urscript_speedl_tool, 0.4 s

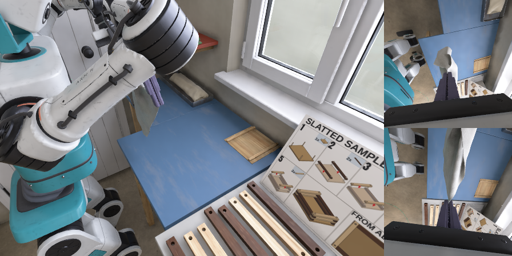R -106 355 561, 27 96 -11, 83 -17 54, 2. L -233 356 768, 35 91 -24, 84 -19 51, 2. Base. Camera 1452, 0 63 77, 100 1 0

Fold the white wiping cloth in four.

speedl(in_tool([0.000, 0.000, 0.000, 0.00, 0.00, 0.00]), a=5) # right
rq_move(255) # right
speedl(in_tool([0.000, 0.000, 0.000, 0.00, 0.00, 0.00]), a=5) # left
rq_move(255) # left
set_base([0.000, 0.000, 0.000])
